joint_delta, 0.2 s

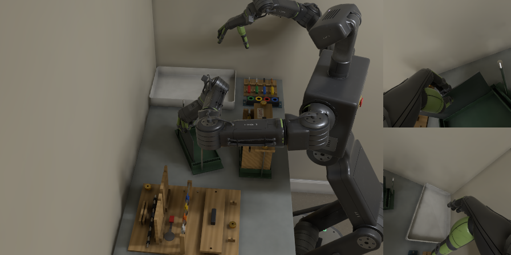R joints 88 59 -58 117 -109 96 -129, 470 -249 329, 0 0 -100, 100 1 0, 96, tips 15 -12 123, 21 106 124, 4 106 125, -13 107 122, -28 104 102. L joints 84 22 -95 99 46 -103 116, 527 103 130, 7 5 -100, -76 -64 -9, 0, tips 15 -40 124, 24 -54 126, 6 -53 126, -9 -40 59, -21 -38 54. Torso joints 448. Base. Camera -61 1376 1390, 30 -68 -67, -92 -40 -1

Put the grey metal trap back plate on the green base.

L500501500500501500499504t500504500i500496500m501496500r500500500l502500500 B500500500
